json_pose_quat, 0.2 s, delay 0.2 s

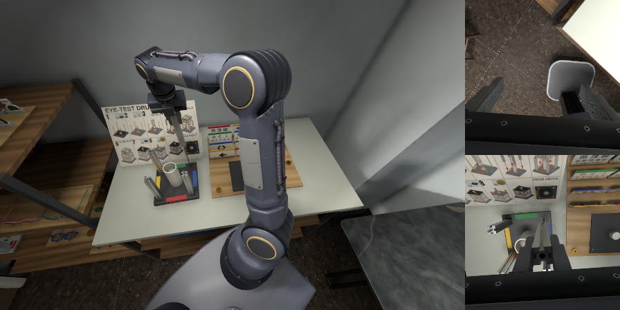R 539 -229 1168, 15 -9 -98, -52 -85 0, 22. L 423 331 1173, 0 0 -100, 0 -100 0, 110. Base. Head -42 52. Camera 29 -50 1601, 46 -41 -79, -67 -74 0
{"right": {"position": [0.539, -0.229, 1.168], "rotation": [0.022, 0.959, -0.270, 0.086], "gripper": 0.022}, "left": {"position": [0.423, 0.331, 1.173], "rotation": [0.000, 1.000, 0.000, -0.001], "gripper": 0.110}, "base": [0.000, 0.000, 0.000], "head": [-0.736, 0.907]}

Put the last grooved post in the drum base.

{"right": {"position": [0.537, -0.227, 1.158], "rotation": [0.024, 0.958, -0.269, 0.091], "gripper": 0.012}, "left": {"rotation": [0.000, 1.000, 0.000, 0.000]}}
